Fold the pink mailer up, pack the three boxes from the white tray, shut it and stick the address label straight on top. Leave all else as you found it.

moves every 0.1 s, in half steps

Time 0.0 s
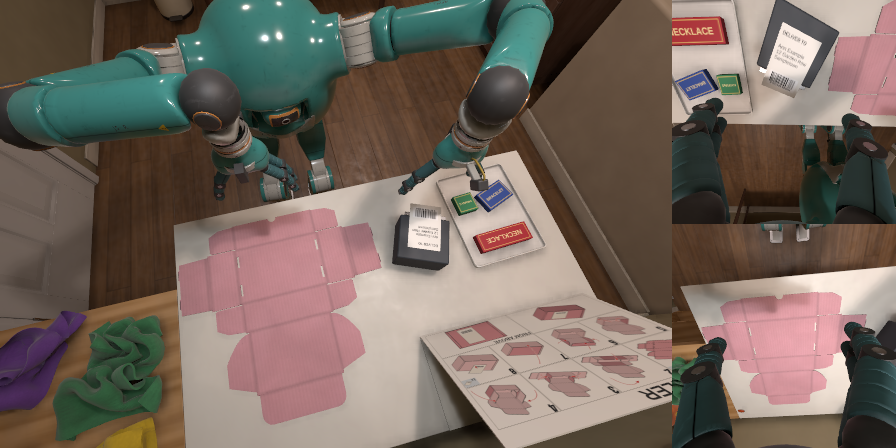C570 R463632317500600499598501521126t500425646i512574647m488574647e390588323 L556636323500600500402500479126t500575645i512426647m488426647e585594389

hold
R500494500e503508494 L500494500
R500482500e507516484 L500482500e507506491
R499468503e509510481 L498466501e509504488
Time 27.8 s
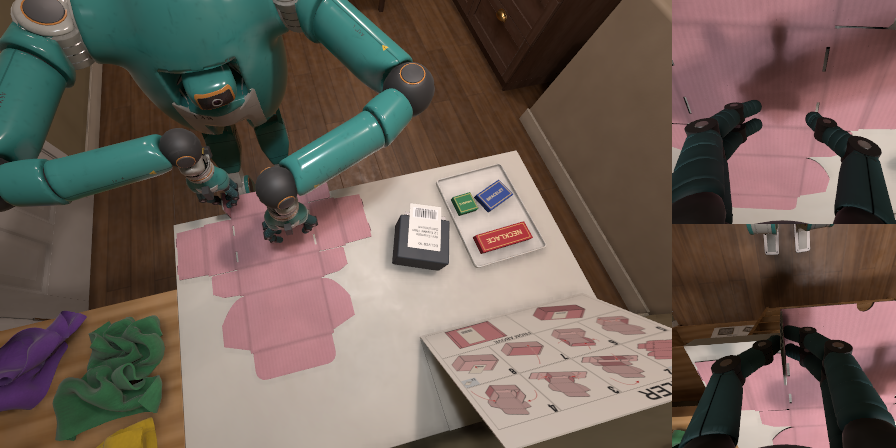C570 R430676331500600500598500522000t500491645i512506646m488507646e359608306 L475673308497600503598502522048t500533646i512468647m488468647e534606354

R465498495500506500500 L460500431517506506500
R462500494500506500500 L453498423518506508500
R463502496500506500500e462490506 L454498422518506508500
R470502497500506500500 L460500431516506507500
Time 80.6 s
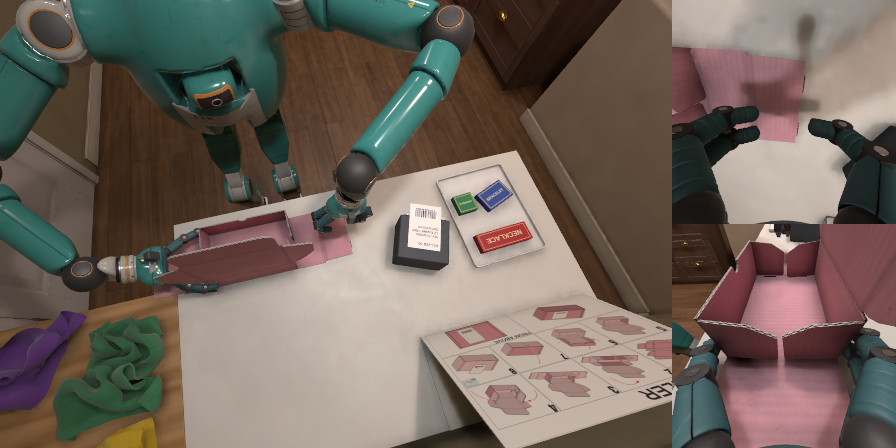C570 R424680293585547525529499404126t500421643i512572645m488572645e321628324 L505675315489599498597511523048t500533629i512468631m488468630e552596376

Rt500521507i500490503 L502514496
L503528494
L502542492
L502548492499502498500
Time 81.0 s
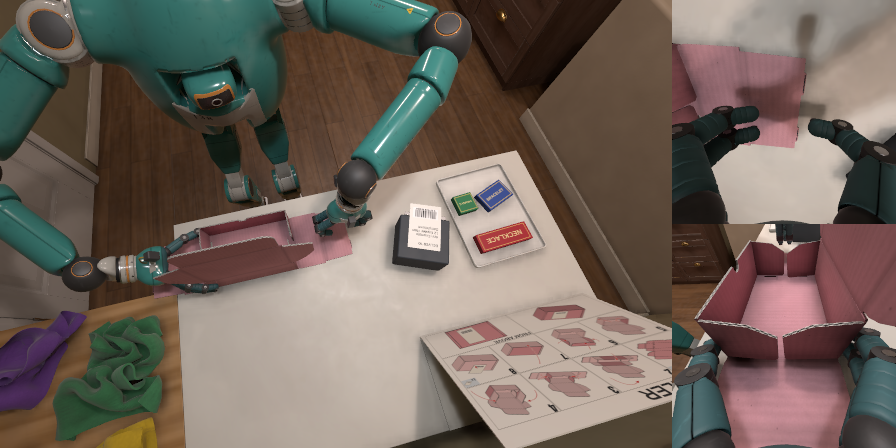C570 R424680293585547525529499404126t500421643i512573645m488572645e321628324 L506680315489599498597511523048t500533629i512468631m488468630e552599375

L502542492
L500530496
L499516498
L499508498
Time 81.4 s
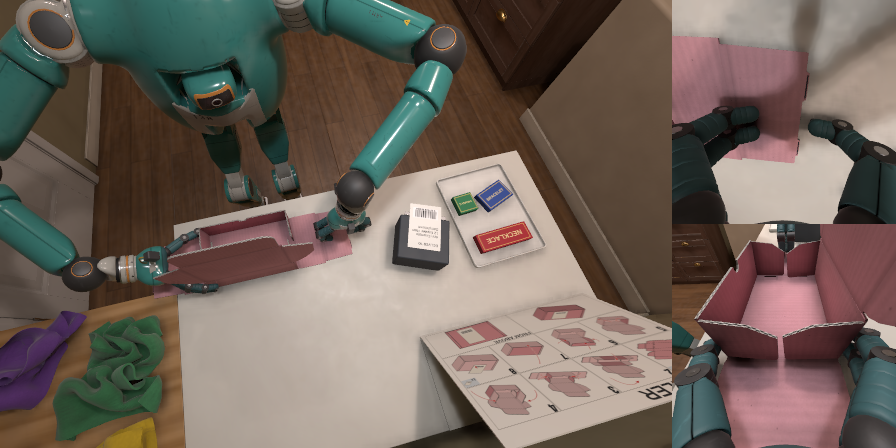C570 R424680293585547525529499404126t500421643i512573645m488572645e321628324 L506687314490599497597510522048t500533629i512468631m488468630e551602373

hold
hold
Rt500516506i500492503m500490503 L497504499
Rt500505502i500497501m500497501 L492506498
Rt500499500i500501500m500501500 L484506496
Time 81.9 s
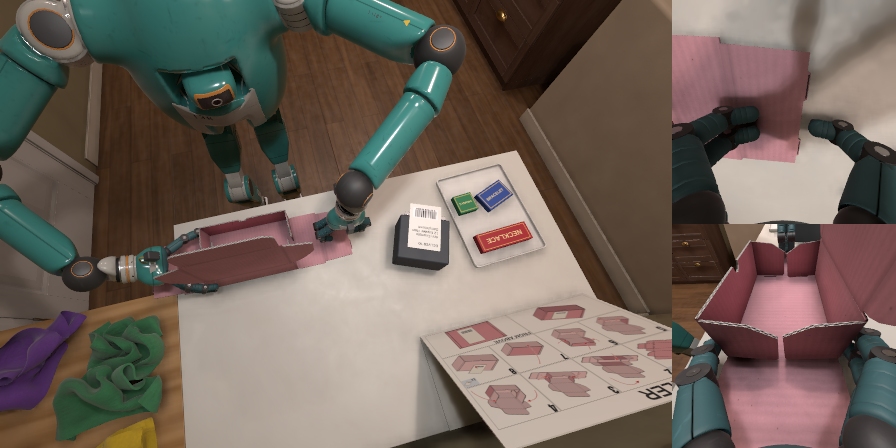C570 R424680293585547525529499404126t500421643i512573644m488573645e321628324 L506687313490599497597510523048t500533629i512468630m488468630e551603373

Rt500498499i500502500m500502500 L478506494501500502500t500500501
Rt500499499 L475506494t500500502
Ri500499501 L474504495
Rt500511506i500503499m500493503 L475502496500500507500
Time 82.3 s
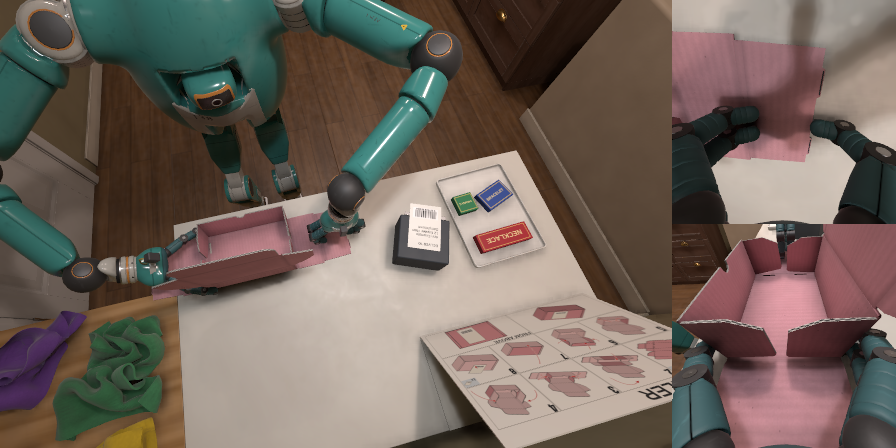C570 R423681293585547525529500404126t500415640i512579643m488577644e321628324 L502687312491600497597509523051t500536629i512468631m488468630e549603370

Rt500519509i500497502m500487505 L477496497497502515500
Rt500528511i500487505m500481506 L480488498495502524500t500495501
Rt500537511i500476508m500472507 L480480498494500529500t500492500e515496526
Rt500538509i500476507m500469506 L476468495492500530500t500489498
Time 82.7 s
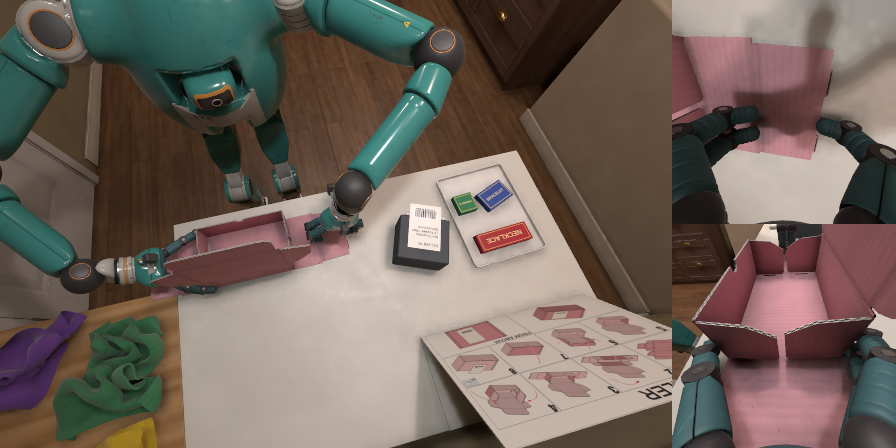C570 R422681293584547526530501404126t500422644i512574645m488574646e321628325 L499684312478597495595523523057t500542633i512468631m488468630e551603374

Rt500534508i500485504m500472505 L472458496493502527500t500486497
Rt500526507i500491503m500478505 L465452495494502522500t500483496
Rt500521507i500496502m500483505 L458450492497502518500t500480496
Rt500517506i500500501m500487504 L450456490497502515500t500478496
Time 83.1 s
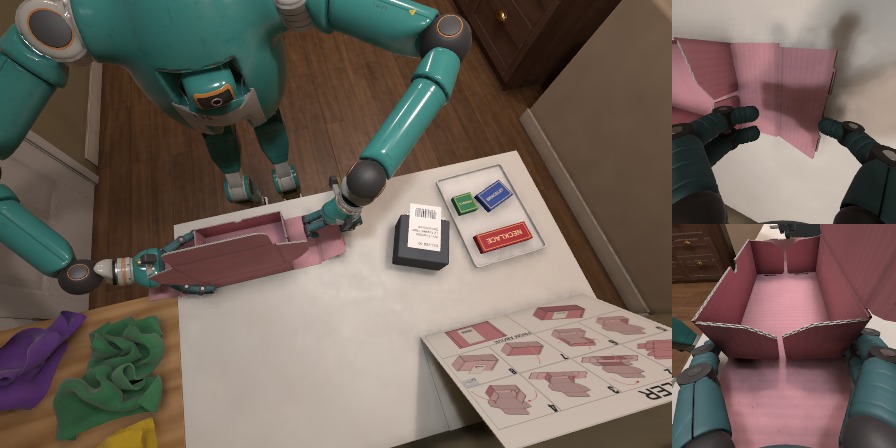C570 R422681293584547526530501405126t500421644i512574645m488573646e321627325 L496674311465593491591536522058t500543632i512468631m488468630e553600378

Rt500513505i500502499m500490503 L446464490t500478497
Rt500511504i500503499m500491503 L443472489
Rt500508504i500503499m500492503 L447470489t500495502
Rt500506503i500503499m500493503 L445468488499500498500t500503501e477482465
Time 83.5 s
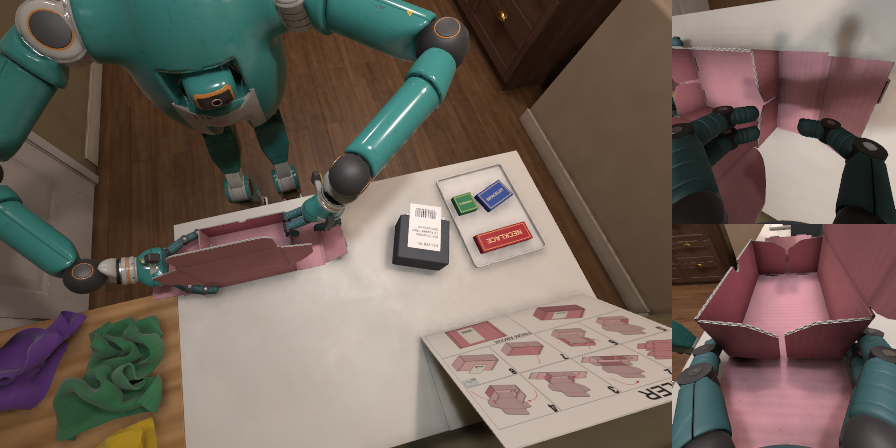C570 R424681293584547526529501404126t500422644i512579643m488575645e321628324 L484666308461592491589540521037t500522629i512468631m488468630e551599373

Rt500509504i500496502m500489504 L438470485501500495500t500509500
Rt500514505i500491504m500485505 L430480483504500491500t500510500
Rt500517506i500488504m500482505 L428492484503500489500t500507500
Ri500491503 L433504484503500489500t500504500
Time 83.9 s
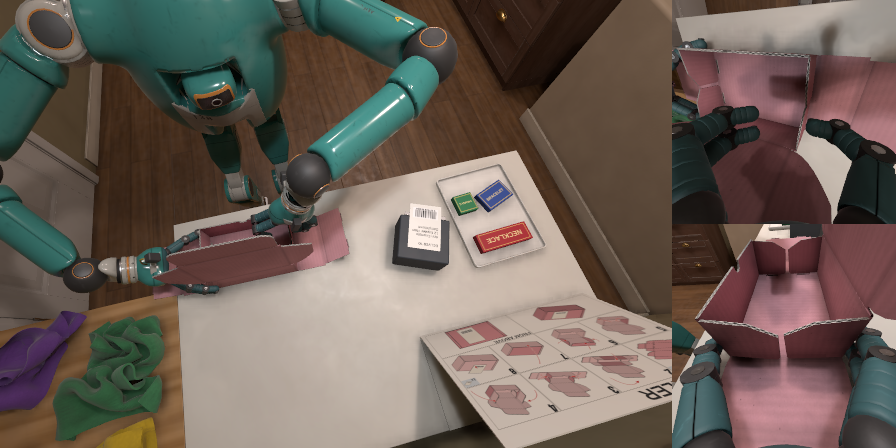C570 R424681293584547526529501404126t500422644i512576645m488575645e321628324 L470662305468594493592533521046t500531629i512468631m488468630e542596361

Rt500522506i500490503m500479505 L444512487501500490500
Rt500535508i500481505m500469506 L465508492
Rt500540508i500477506m500465506 L489496497500500500500
L519476505499500510500e523488524
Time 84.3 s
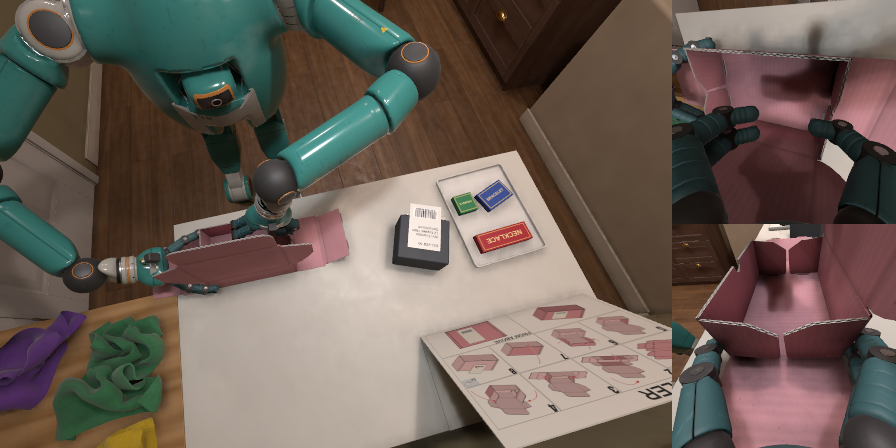C570 R424681293584547526529501404126t500423645i512574645m488574645e321628324 L462663303472596493593529522048t500533629i512468631m488468630e535597355

Rt500538508i500479506m500466506 L548460511495500519500
Rt500536507i500480505m500467506 L573460518493500527500
Ri500481505m500468506 L585472522493500532500
Rt500535507 L592484523492500535500
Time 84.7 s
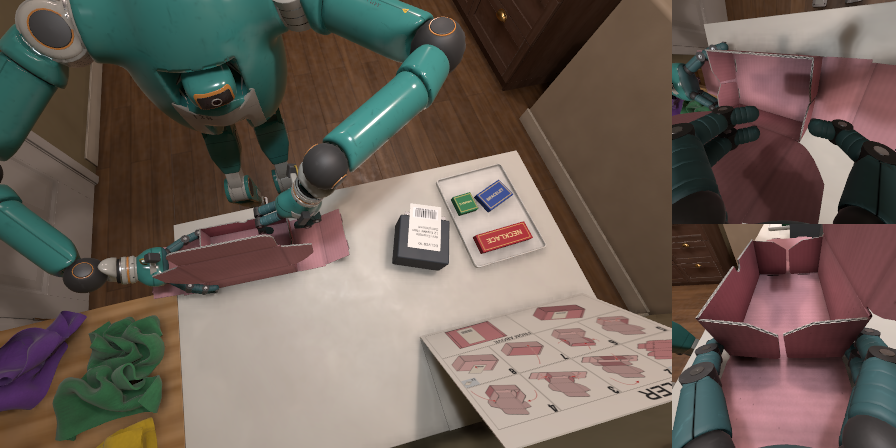C570 R424681293584547526529501404126t500423645i512574645m488574645e321628324 L476655307454588489586547520048t500533629i512468631m488468630e549596371

Rt500534507 L591498521491500536500
Rt500533507i500482505m500469506 L586514519492500537500e540522583
L577528517492502537500
L566542514491502536500
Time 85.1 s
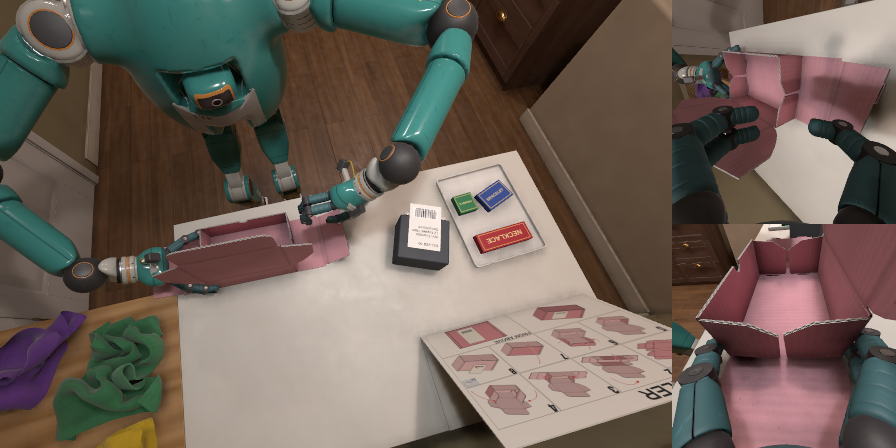C570 R424681293585547526529501404126t500423645i512574645m488574645e321628324 L494657311432571484570570516048t500533629i512468631m488468630e559602389

Rt500532507i500483505 L553552511491500533500
L533564509493500527500
Rt500531507m500470506 L516570504494500525500
L504556500496500516500e493562500
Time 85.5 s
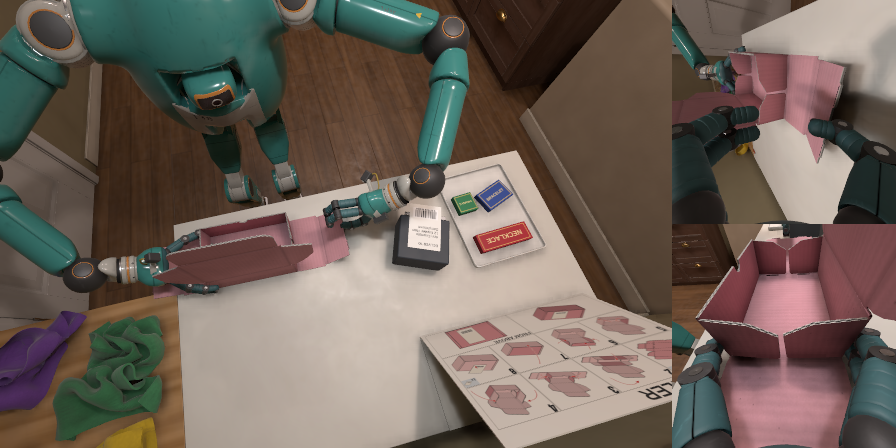C570 R424681293585547526529501404126t500423645i512574645m488574645e321628324 L502669313418553481552584512048t500533629i512468631m488468630e559614394

L499538498498500508500e492548502
L494520501
hold
hold
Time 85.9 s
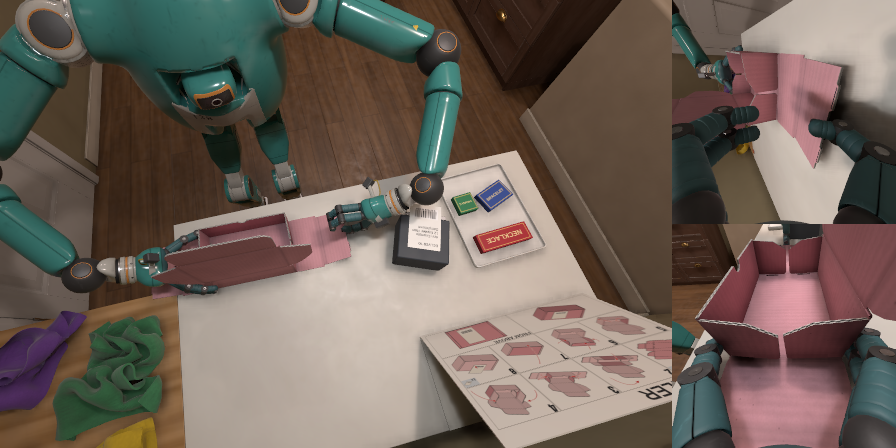C570 R423681293584547526529501404126t500423645i512574645m488574645e321628325 L502674313416550480549586512048t500533629i512468631m488468630e559620395

Lt500500501
hold
Lt500500501
hold
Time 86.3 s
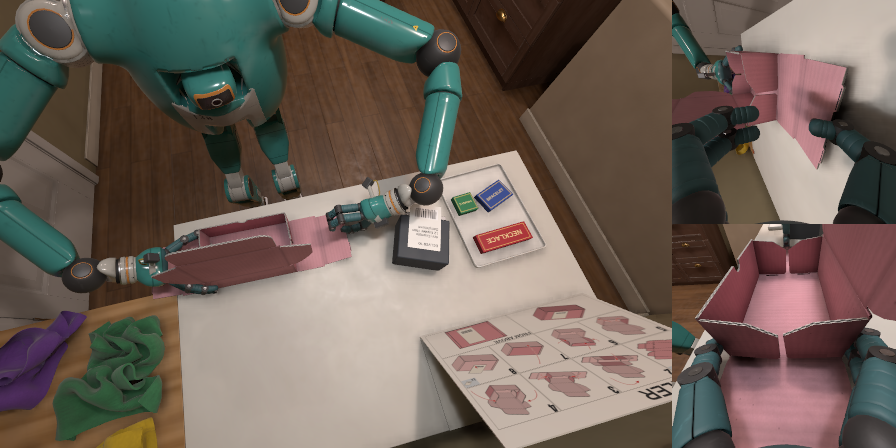C570 R423681293584547526529501404126t500423645i512574645m488574645e321628325 L502674313416550480549586512049t500534629i512468631m488468630e559620395

Rt500530508i500484505 Lt500499501
L499500498501500495500
L502500499503500489500
L505500501505502481500
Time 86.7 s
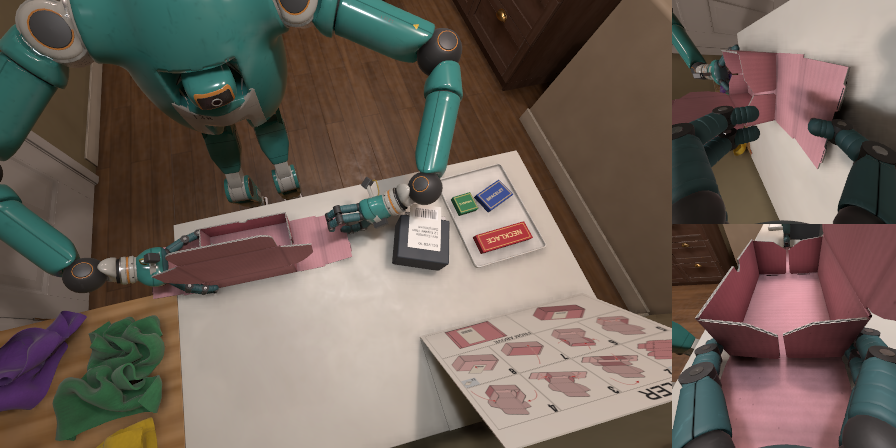C570 R424681293585547526529501404126t500423645i512574645m488574645e321628324 L502674312418554481553584512048t500533630i512468631m488468630e559619394

Rt500532507i500482505m500469506 L508504502507502473500
L510506501508500465500t500500499
L508508502508498463500
L505510501508498463500
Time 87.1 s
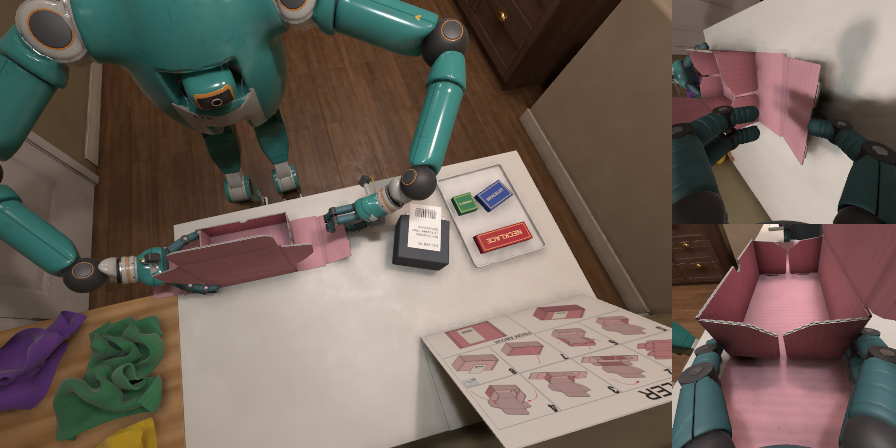C570 R424681293585547526529501404126t500423645i512574645m488574645e321628324 L504676313434573484571568517048t500533630i512468631m488468630e559612392

L503514501509500464500
L503514501509500467500
Rt500530507 L503510501507500473500
L502506499504500484500
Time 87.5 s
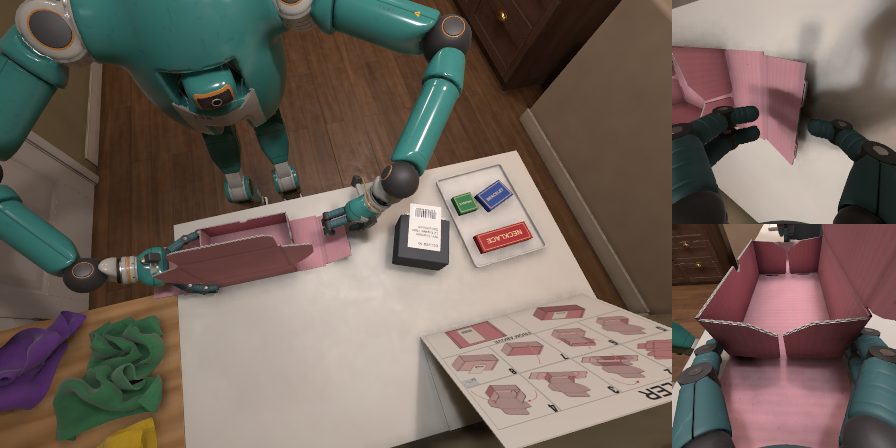C570 R424681293585547526529501404126t500423645i512574645m488574645e321628324 L506679313454588489586548520048t500533629i512468631m488468630e558607387

L500504500502500492500
L500502500501500495500
L500500500
Rt500529507i500483505
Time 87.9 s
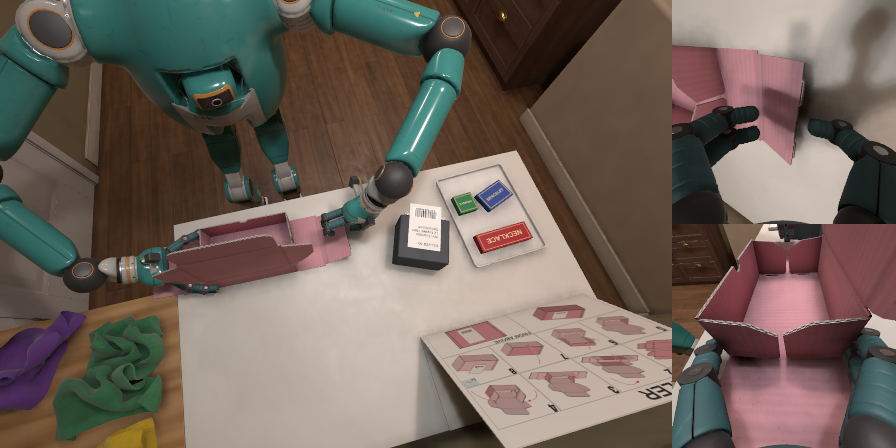C570 R424681293585547526529501404126t500423644i512574645m488574645e321628324 L506680313458590490588543521048t500533629i512468631m488468630e557607386

hold
Rt500522507i500488504m500477506
Rt500507503i500496502m500493503 L495504496499502505500
Rt500499500i500501500m500501500 L489508493498502508500
Rt500499499i500502500m500502500 L480508489496502514500e497512490
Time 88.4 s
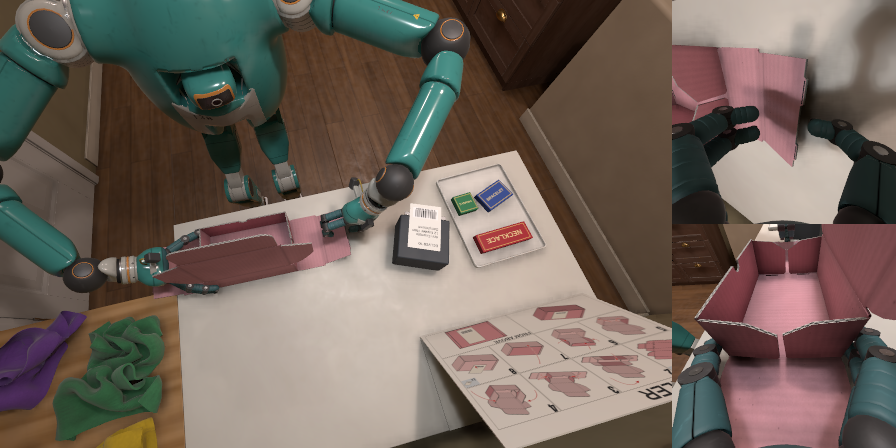C570 R424681293585547526529501404126t500421644i512575645m488575645e321628324 L504681313455589490586546519048t500533629i512468631m488468630e557608386

Rt500499499i500502500m500502500 L470504485497502518500e495514491
Rt500508504i500502500 L464492486497502515500e494512490
Rt500515506i500495502m500496501 L461478488498500508500e495502487
Rt500519507i500489504m500491503 L460472491501500497500e493488481
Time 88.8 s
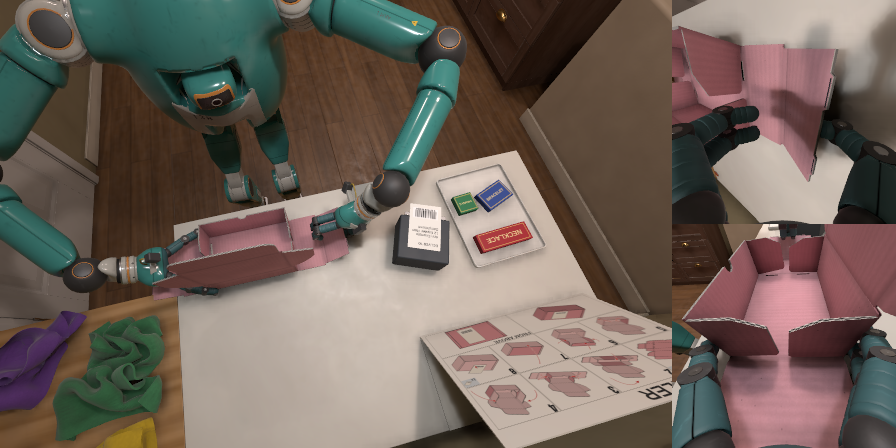C570 R424681293584547526529501404126t500420643i512582643m488579644e321628324 L497679310446583489581555518048t500533629i512468631m488468630e556610383

Ri500486505m500488504 L463462492502500487500
Rt500520507i500484506m500483506 L463458492503500482500
Rt500529507i500478507m500475507 L461460493505500481500
Rt500534508i500476507m500473507 L455462491504500484500
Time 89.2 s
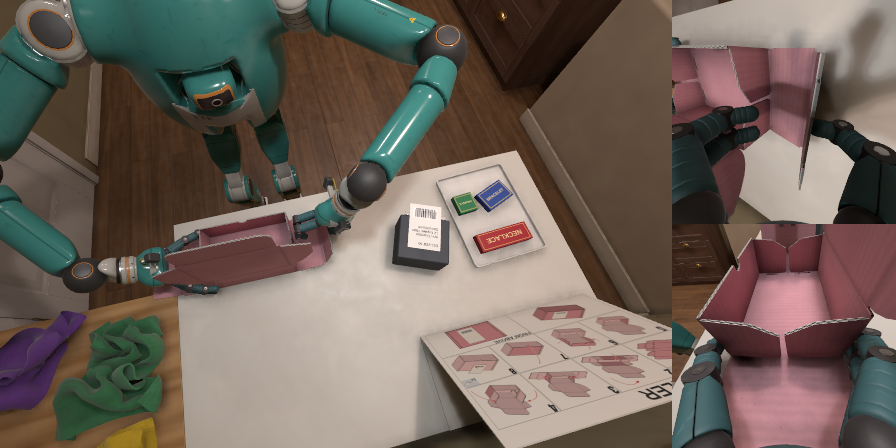C570 R424681293584547526529501404126t500424645i512576645m488575645e321628324 L489670308456589490587545519049t500534629i512468631m488468630e553605376

Rt500527507i500484505m500482505 L450464490503500489500
Rt500518505i500490503m500488504 L442468488502500492500t500499500
Rt500513504i500494502m500492503 L436472486502500492500
Rt500509503i500497501m500494502 L426482485503500489500e457486442
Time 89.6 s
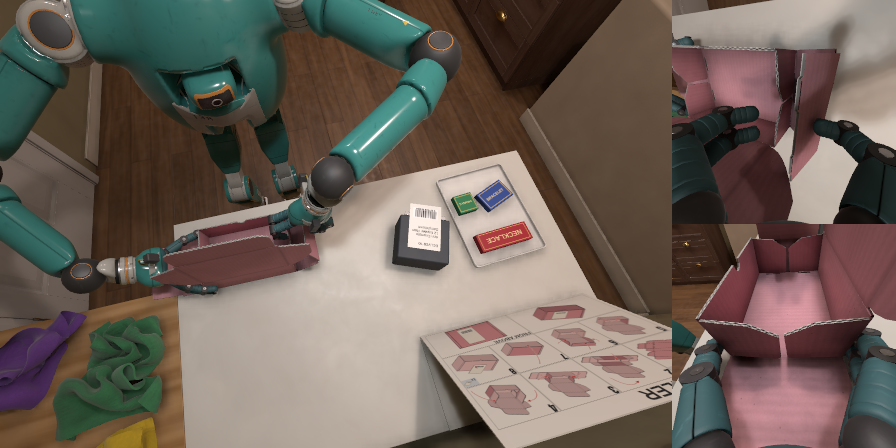C570 R423681293584547526529501404126t500423645i512576644m488576645e321628325 L478663306464593492591536520056t500541630i512468631m488468630e547601367

Rt500507503i500498501m500496501 L416494484503502489500t500491499e445490435
Rt500509504i500499501m500498501 L416508484502502492500t500484498e444500440
Rt500518507i500492504m500493503 L424514485501502497500t500477497e450506450
Rt500529510i500483507m500484506 L439512492499502503500t500471495
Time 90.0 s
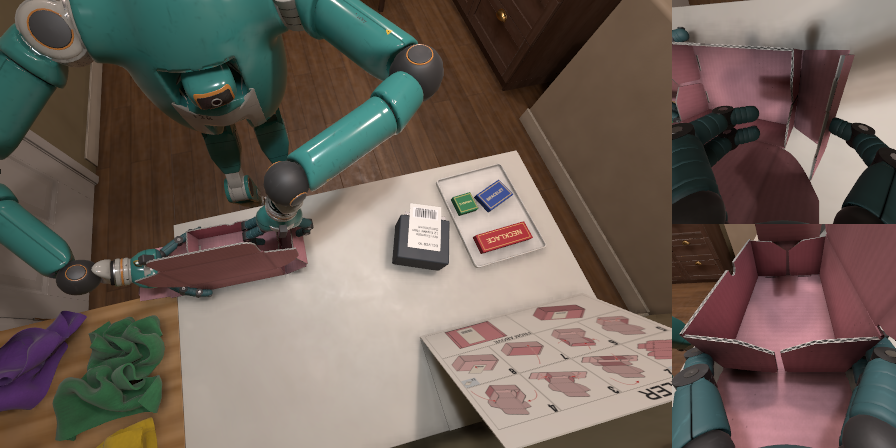C570 R420681292584548526529501404126t500415640i512582642m488578644e320627325 L467664302476597494595525521070t500555634i512468631m488468630e537599356

Rt500526510i500487506m500488505 L454504497t500465493
Rt500520509i500491504m500492503 L477484500497502515500t500461491
Ri500490505m500491504 L526472505497498518500
L559460514494498525500t500503501
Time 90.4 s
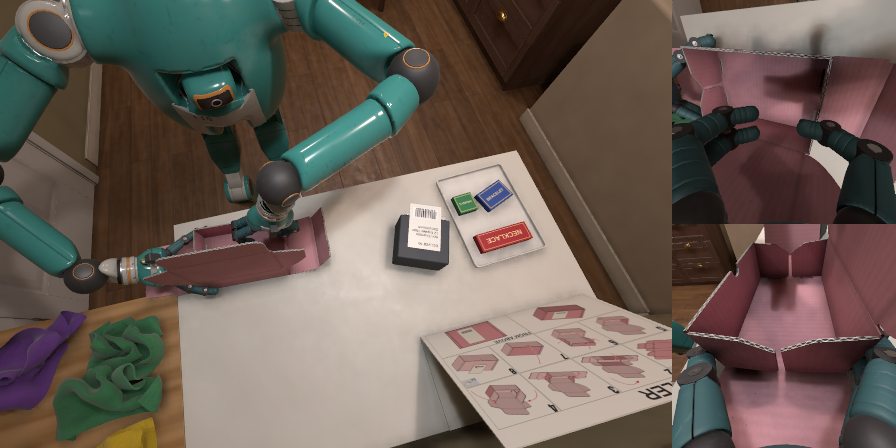C570 R424681293584547526529501404126t500418642i512582642m488578644e321628324 L464661303469595493593532520035t500519627i512468631m488468630e538600357

Rt500520508i500487506m500488505 L578460519494500529500t500512503
L590474519493502532500t500513503
Rt500521508i500484506m500485505 L594490519493500536500
L593506520492500537500e549518592
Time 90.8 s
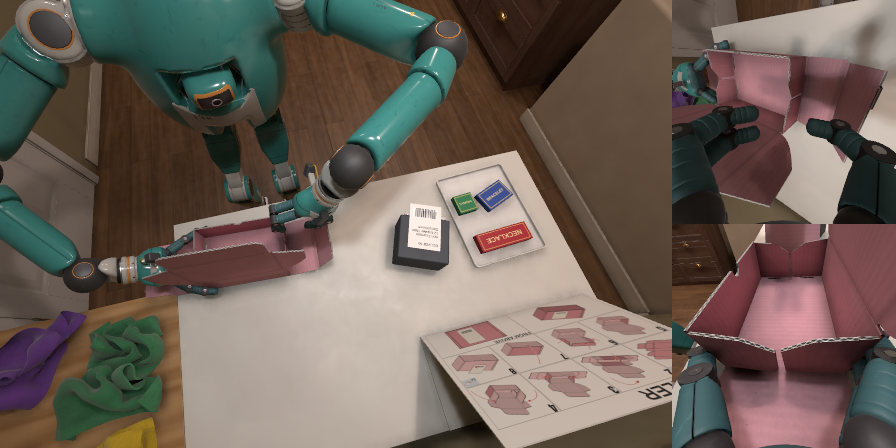C570 R424681293584547526529501404126t500418642i512581642m488578644e321628324 L482654307447584489582554518047t500532630i512468631m488468630e553602377

Rt500523509i500484507m500485506 L585518518492500537500e536522576
Rt500524509m500485506 L574530515491500536500
Rt500525509i500484507m500484506 L561544513491500536500
L546558510491500533500
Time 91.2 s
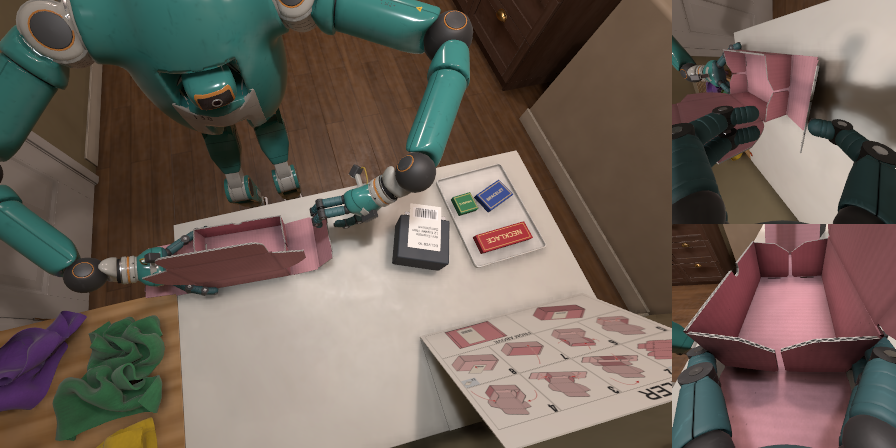C570 R424681293584547526529501404126t500418642i512581642m488577644e321628324 L498660310426565483564576514048t500533630i512468631m488468630e559609391

Rt500527509i500482507m500482506 L529570506494502529500
L513566502496502521500
Rt500529509i500480507m500481506 L503554501496500514500e491542496
L498530501
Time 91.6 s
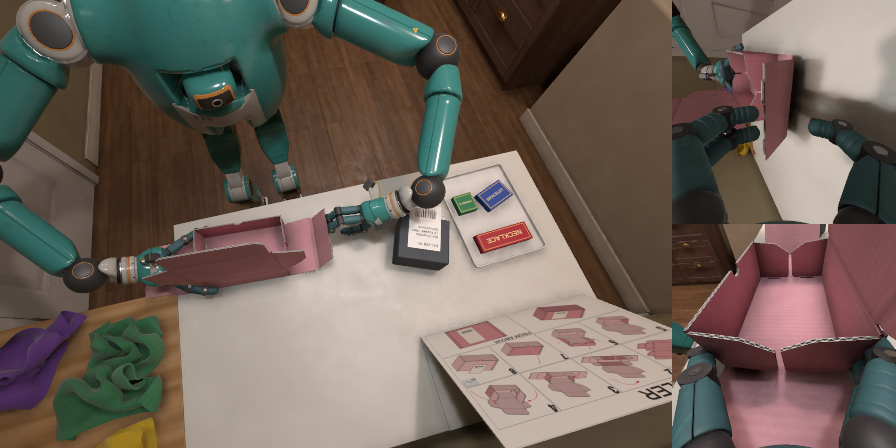C570 R424681293584547526529501404126t500419642i512579642m488576645e321628324 L502673311416551482550586511048t500533630i512468631m488468630e558621392

Rt500531510i500480508m500480507 L498512501
L498504501500500500500
Rt500533510i500480508m500479507
Rt500534510i500478508m500478507
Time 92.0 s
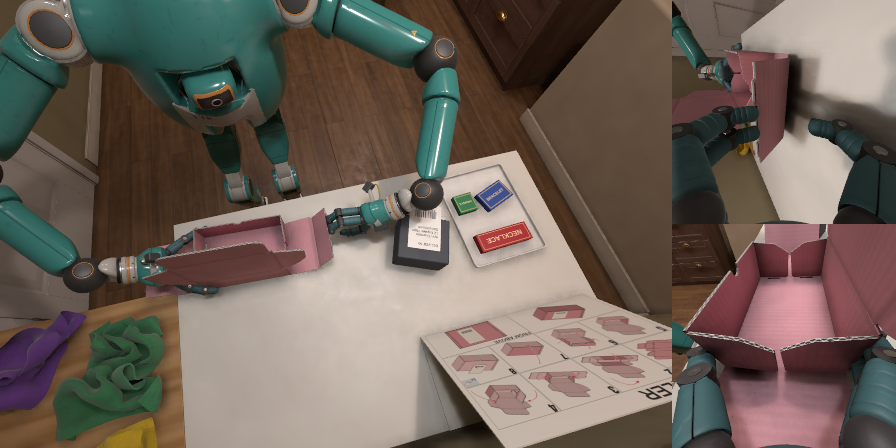C570 R424681293584547526529501404126t500418642i512579643m488576645e321628324 L502675311415550481549587510048t500533630i512468631m488468630e558622392

L502500499501500497500
Rt500536510i500476508m500476507 L505502501502502492500
L508504502503504485500
Rt500538510i500475508m500474507 L511508503505504476500
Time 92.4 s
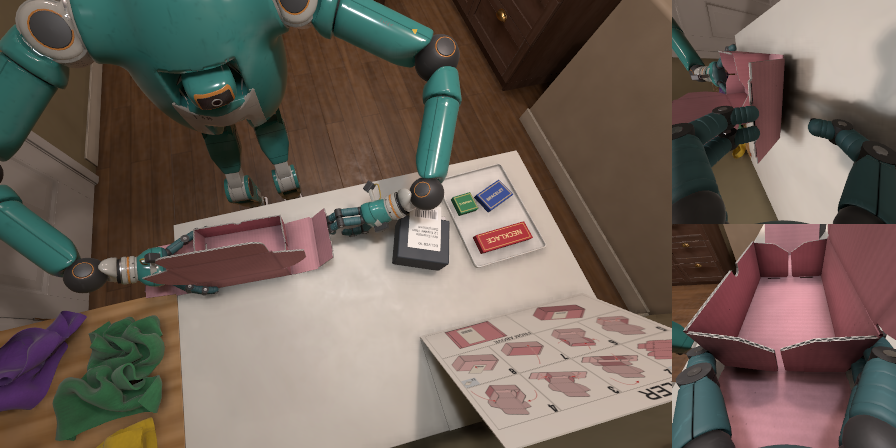C570 R424681293584547526529501404126t500418642i512578643m488575645e321628324 L503676311418555483554583511048t500533630i512468631m488468630e558620392

L507512500508502470500
Rt500540510i500475508m500473507 L496514498507502468500
L483510491505500474500
Rt500542510i500474508m500472507 L468506489503500482500
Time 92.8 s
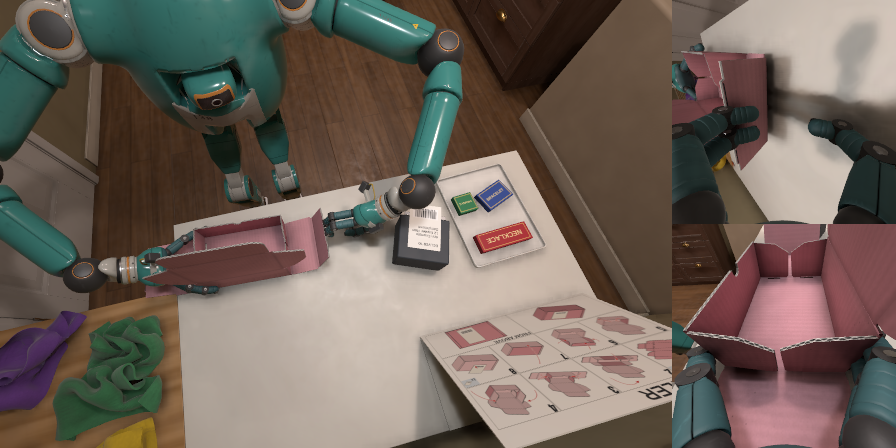C570 R424681293584547526529501404126t500418642i512577643m488575645e321628324 L503678311432572487571569514048t500533630i512468631m488468630e557615388

L456502484500500496500e491496473
Rt500544510i500472508m500471507 L449498484498500508500
L447494485498500520500
Rt500546510i500472508m500469507 L450488485494500529500
